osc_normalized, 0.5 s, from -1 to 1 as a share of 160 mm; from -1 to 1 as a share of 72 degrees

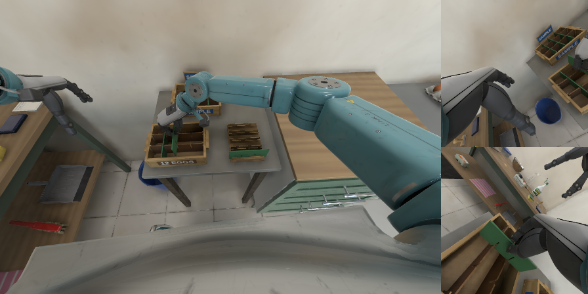R 476 122 51, 9 8 -99, -4 100 8, 0, tips 15 41 124, 20 54 125, 3 53 126. L 451 334 203, 0 0 -100, -100 0 0, 96, tips 15 12 123, 21 -106 124, 4 -106 125. Camera 117 -8 516, 51 -6 -86, -12 -99 0

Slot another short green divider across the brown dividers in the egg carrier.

[0.009, -0.002, -0.125, -0.001, 0.047, 0.001, 1.00, 0.000, 0.000, 0.000, 0.000, 0.000, 0.000, 0.000, 0.000, 0.000, 0.000, 0.000, 0.000, 0.000, 0.000, 0.000, -1.00, 0.000, 0.000, 0.000, 0.000, 0.000, 0.000, 0.000, 0.000, 0.000]
